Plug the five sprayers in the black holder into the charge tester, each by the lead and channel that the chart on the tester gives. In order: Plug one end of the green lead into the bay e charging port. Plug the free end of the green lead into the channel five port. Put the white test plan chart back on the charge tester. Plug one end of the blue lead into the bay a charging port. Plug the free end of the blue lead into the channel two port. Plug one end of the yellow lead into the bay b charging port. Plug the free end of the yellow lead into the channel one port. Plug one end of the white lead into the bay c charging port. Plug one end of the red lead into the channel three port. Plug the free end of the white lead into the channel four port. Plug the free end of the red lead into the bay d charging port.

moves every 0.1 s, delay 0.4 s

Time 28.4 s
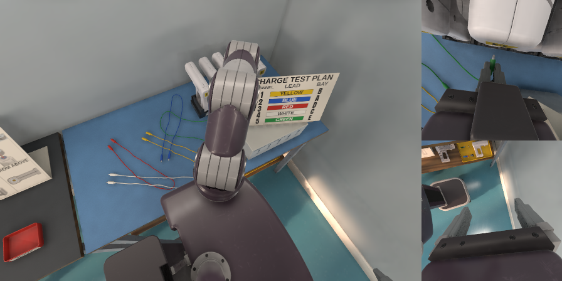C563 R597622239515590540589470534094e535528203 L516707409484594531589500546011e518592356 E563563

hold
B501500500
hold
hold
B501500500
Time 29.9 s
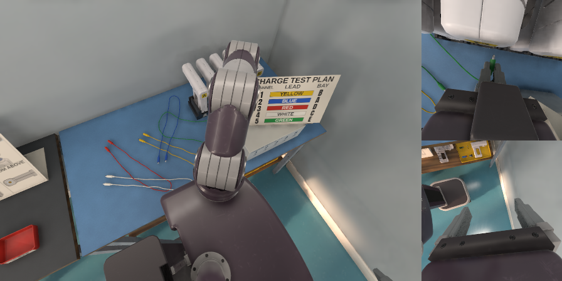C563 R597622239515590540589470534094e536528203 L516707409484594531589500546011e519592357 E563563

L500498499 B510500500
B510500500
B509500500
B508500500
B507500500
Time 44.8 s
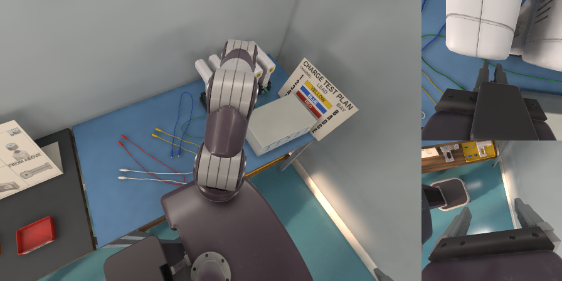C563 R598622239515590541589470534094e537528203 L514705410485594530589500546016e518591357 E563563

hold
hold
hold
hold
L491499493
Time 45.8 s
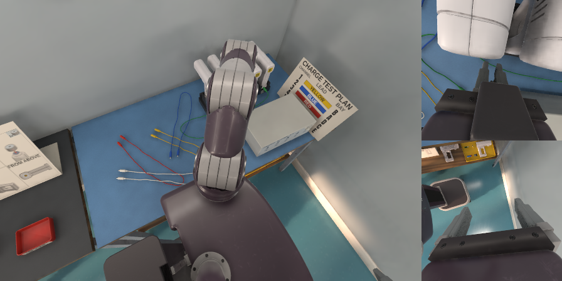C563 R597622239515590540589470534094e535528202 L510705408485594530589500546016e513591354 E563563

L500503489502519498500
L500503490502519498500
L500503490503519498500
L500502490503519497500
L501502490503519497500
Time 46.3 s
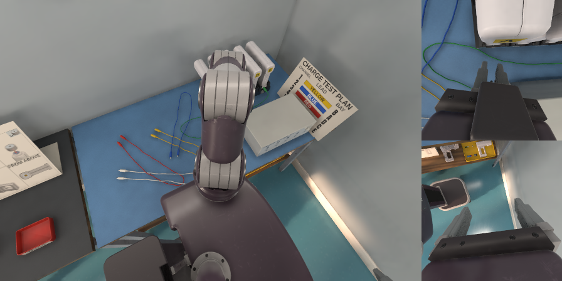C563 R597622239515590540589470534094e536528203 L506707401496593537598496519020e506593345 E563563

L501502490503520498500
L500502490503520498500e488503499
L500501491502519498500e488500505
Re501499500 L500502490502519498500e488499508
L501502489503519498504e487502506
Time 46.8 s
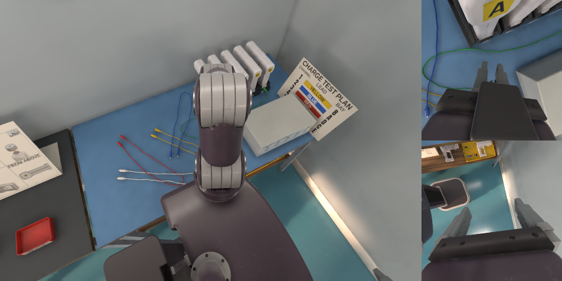C563 R597622239515590540589470534094e536528203 L507708396513591539598493483020e500596338 E563563

L501501490503519498500
L500501490503519498500
L500502489502519498497
L500502489502519498500
L500502489502520498500
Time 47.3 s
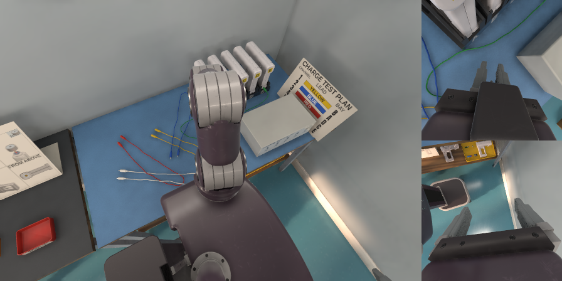C563 R597622239515590540589470534094e536528203 L507710391529589536586492450024e494597341 E563563

L500502489503520497503
L500501489503519497500
L499501489503519498497
L499502488502519498500
L499502488502519498500
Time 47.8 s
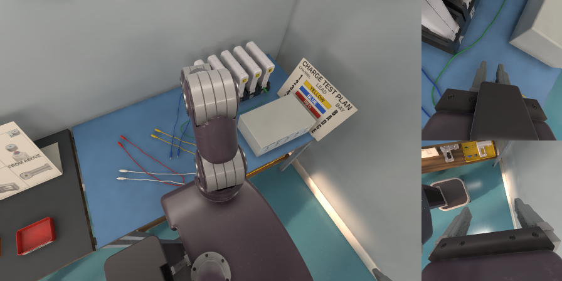C563 R597622239515590541589470534094e536528203 L506712386544586526562492422023e488600343 E563563

L499502488503519498500
L499502487503519498500
L499502487502519498500
L499502487502519498504
L498503487503519498500
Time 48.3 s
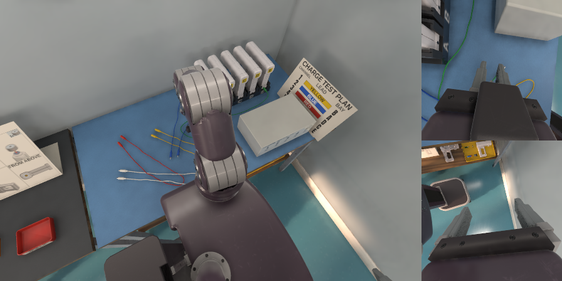C563 R598622239515590541589470534094e536528203 L506713380554583513531494405024e484603345 E563563

L498502487503517499500e499508499
L499501490502513499497
L500500493501509499500
L500500496500505500500
L500500498
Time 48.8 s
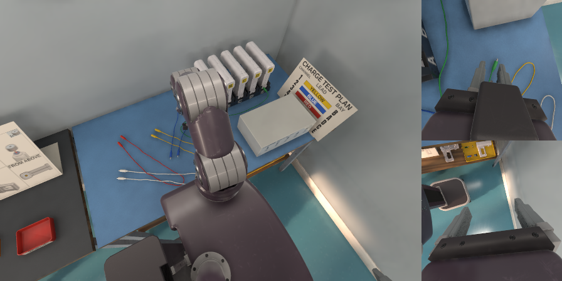C563 R598622239515590540589470534094e536528203 L505715373558581495493499400028e482607346 E563563

hold
hold
hold
hold
L502504499500501497500
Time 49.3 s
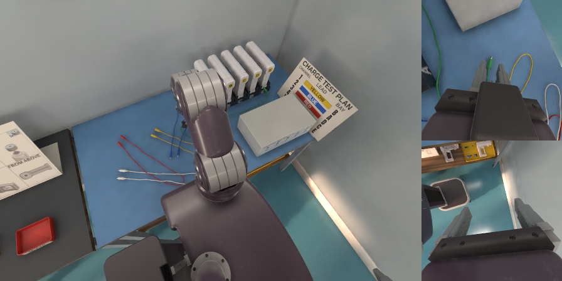C563 R598622239515590540589470534094e536528203 L504715371558581491485500401025e482608346 E563563

L504509499499502493500
L505513500498503491500
L505515500498503490500
L506516499499502490500
L505516499499502491500
L504515498
L503514498500500498500
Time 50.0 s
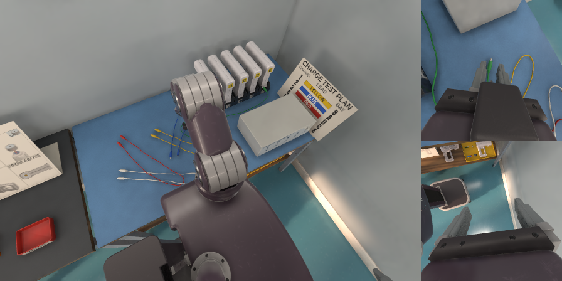C563 R598622239515590541589470534094e536528203 L506721371567573486480499402025e480618348 E563563

L502511499
L501507500
hold
hold
L502500499500501500500
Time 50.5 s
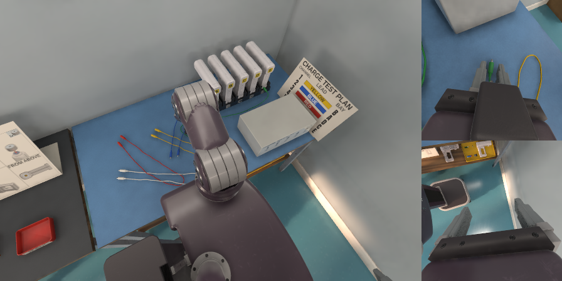C563 R598622239515590541589470534094e536528203 L508728371573567483478500402025e479631348 E563563

L503499499500502500494
hold
L502500499
hold
L501500499500500500481
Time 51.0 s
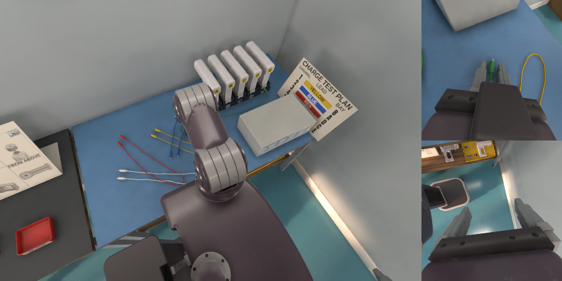C563 R598622239515590540589470534094e536528203 L508729371573566483477500403025e480632349 E563563

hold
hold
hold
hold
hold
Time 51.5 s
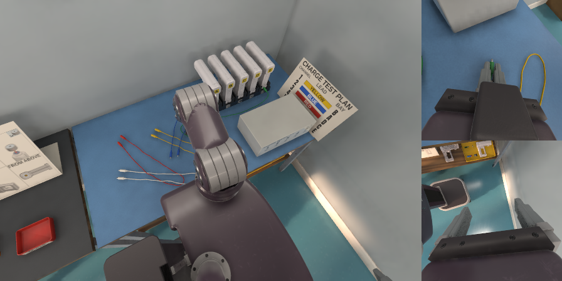C563 R598622239515590540589470534094e536528203 L509729371573566483477500403011e480632349 E563563

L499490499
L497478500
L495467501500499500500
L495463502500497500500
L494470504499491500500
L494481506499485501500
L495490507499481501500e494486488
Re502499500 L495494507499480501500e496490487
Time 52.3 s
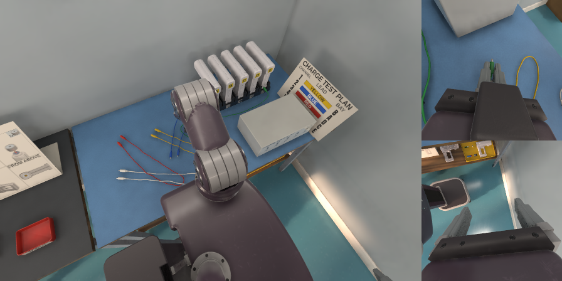C563 R598622239515590540589470534094e536528203 L507720371572567484478500402011e478619348 E563563

L495496507499480501500
L496496506499480501500
L496496506499480501500
L495496506499480501500
L494496506500480501500
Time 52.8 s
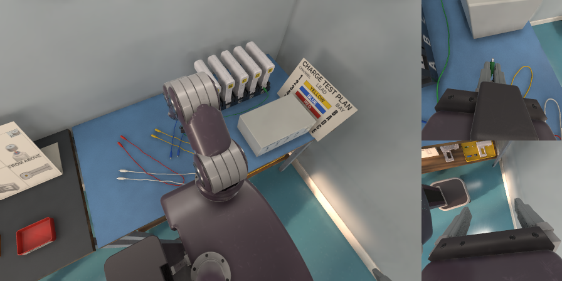C563 R598622239515590540589470534094e536528203 L504713375573568505508499400010e476612343 E563563

L494497506500480501500
L495497506499480501500
L495497506499481501500
L494497505499481501500
Re500501500 L494497505499480502500e505490497
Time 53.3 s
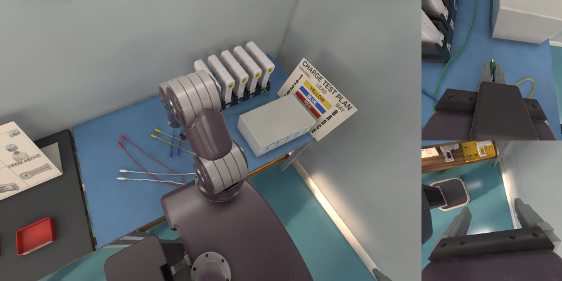C563 R598622239515590540589470534094e536528203 L501711378565569530544498410010e476607338 E563563

Re500502500 L493496505499480502500e505489501
Re499502500 L493496505499480501500e505490503
L493497505500480501500e506492503
Re502499500 L493497505500480502500e509493503
Re501500500 L492497504499480502500e511493503
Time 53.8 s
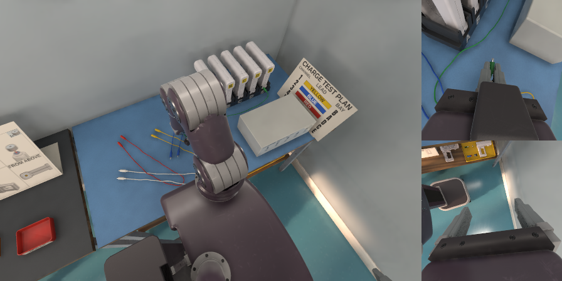C563 R598622239515590540589470534094e536528203 L497710382550571550573497431010e478602336 E563563

L492497504499480502500e512493502
Re501500500 L492496504499480501500e513493505
Re500501500 L492496504499480501500e514494506
L494496505498480502500
L496496507497480502500
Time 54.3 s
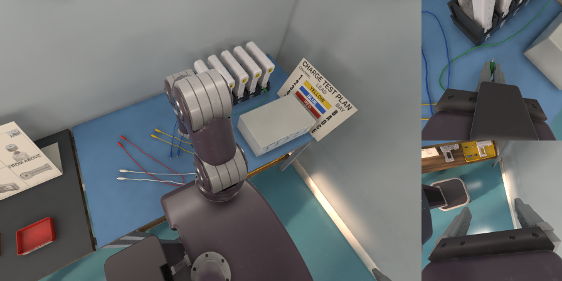C563 R597622239515590540589470534094e536528203 L493709384527573563592498462010e483598337 E563563

L501497510495481501500
L506497513493482500500
L512497517491483499500
L517498519489483498500
L521498520487484498500
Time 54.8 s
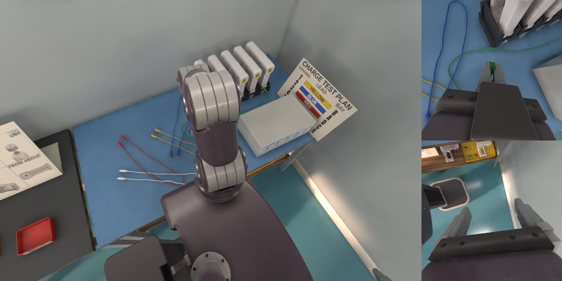C563 R598622239515590540589470534094e536528203 L490707387503576565600499497010e493595340 E563563

L522498520487485497500
L522497520488486497500
L521497518488486497500
L516497514491489498500
L511497510494493498500
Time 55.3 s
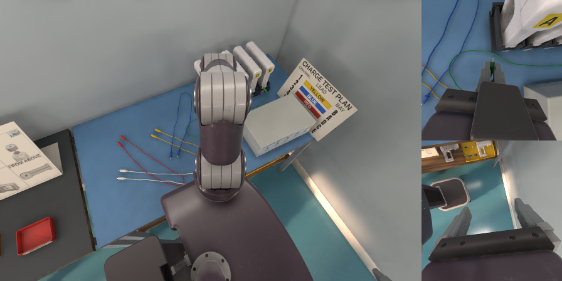C563 R597622239515590541589470534094e536528203 L498706397488587548596498527010e506590348 E563563

L506497505
L501498501500498499500
hold
hold
L500498500
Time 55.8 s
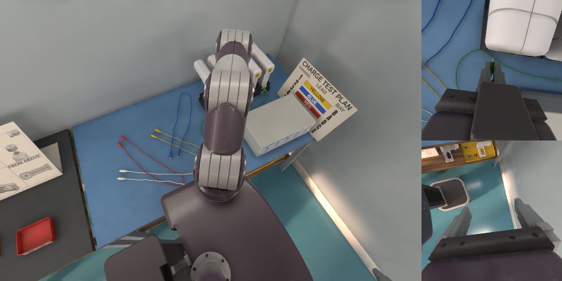C563 R597622239515590540589470534094e536528202 L507706404485594530589500545010e513587361 E563563

hold
B502500500
B509500500
B518500500
B528500500
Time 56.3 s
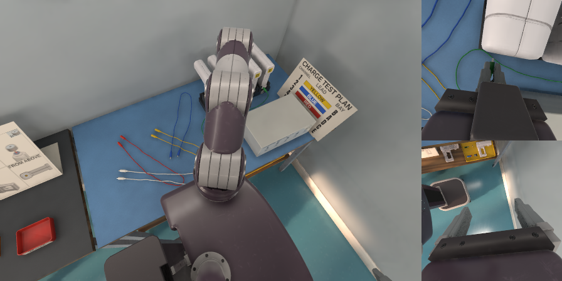C563 R597622239515590540589470534094e536528203 L507706405485594531589499546010e513587362 E563563

B538500500
B547500500
B554500500
B560500500
B565500500
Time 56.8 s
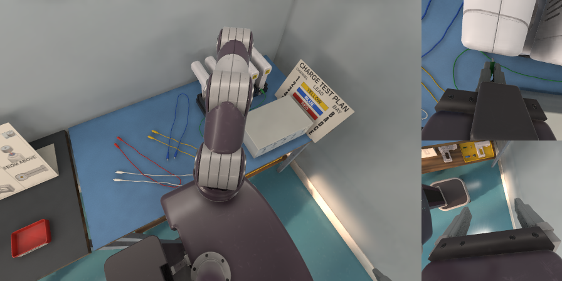C563 R598622239515590541589470534094e538528204 L508705405485594531589499546010e515587363 E563563

B568500500
B570501500
B570501500
B569500500
B567500500
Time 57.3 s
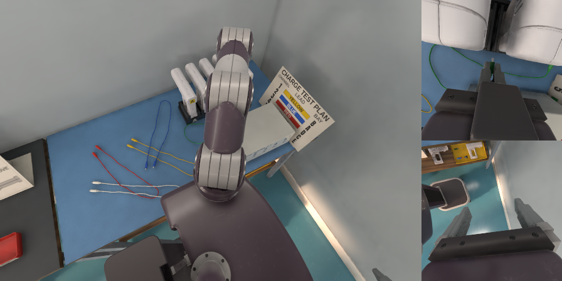C563 R598622239515590541589470534094e539528205 L507706405485594531589499546010e517587364 E563563

B563500500
B556500500
B549500500
L497498498500500500500 B543500500
B534500500
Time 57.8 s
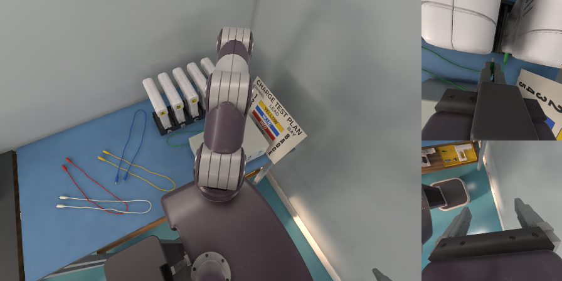C563 R597622239515590540589470534094e538528204 L507706405485594531589499546010e516587363 E563563

B524500500
B514500500
hold
hold
hold
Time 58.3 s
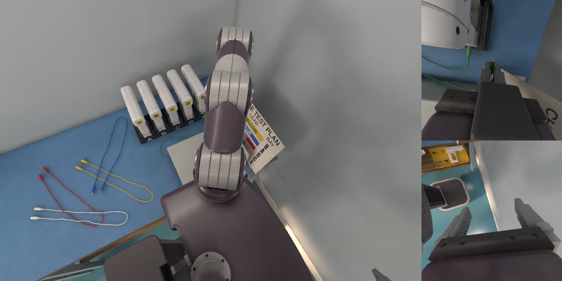C563 R597623239515590540589470534094e535528202 L506706405484594530589500546010e513587362 E563563

hold
hold
hold
hold
hold
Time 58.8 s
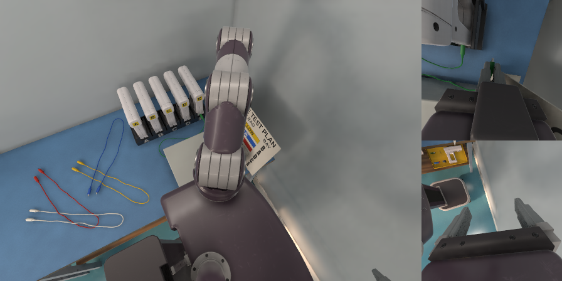C563 R598622239515590540589470534094e537528203 L507705405485594531589500546010e514587362 E563563

L509498503
L520499508
L535499511501500501500
L546499510502499502500
L550498497504498503500
